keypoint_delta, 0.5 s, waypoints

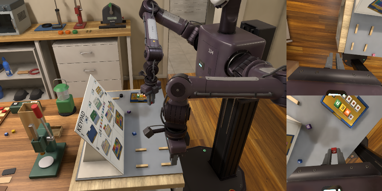R 23 717 1004, 0 100 0, 76 1 65, 17. L 86 610 510, 0 100 0, -9 0 100, 10. Base. Camera 800, -2 56 83, 100 3 0

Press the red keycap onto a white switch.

R487509603526500506476500497 L499499501501500505502501496 B500500500
